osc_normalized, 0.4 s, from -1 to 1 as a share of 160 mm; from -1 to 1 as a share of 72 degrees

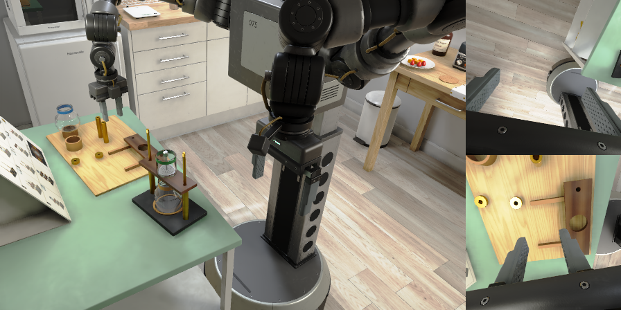R 478 -339 171, -1 0 -100, -99 -15 1, 42. L 472 430 380, 0 0 -100, 0 -100 0, 110. Base. Camera 881 794 820, -52 -64 -57, -79 61 5

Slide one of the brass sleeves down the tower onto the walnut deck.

[0.017, -0.464, -0.206, 0.000, 0.000, 0.000, 0.23, 0.000, 0.000, 0.000, 0.000, 0.000, 0.000, -1.00, 0.000, 0.000, 0.000]
